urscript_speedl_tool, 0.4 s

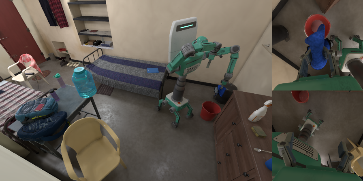R 779 707 1203, 0 100 0, -55 0 -84, 116. L 1200 1184 1350, 2 100 -2, -72 0 -69, 10. Base. Camera 1867, -3 66 75, 100 4 0

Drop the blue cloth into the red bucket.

speedl(in_tool([0.000, 0.000, 0.000, 0.00, 0.00, 0.00]), a=5) # right
rq_move(0) # right
speedl(in_tool([-0.021, -0.007, 0.233, 0.02, 0.17, -0.04]), a=5) # left
rq_move(242) # left
set_base([0.000, 0.000, 0.000])
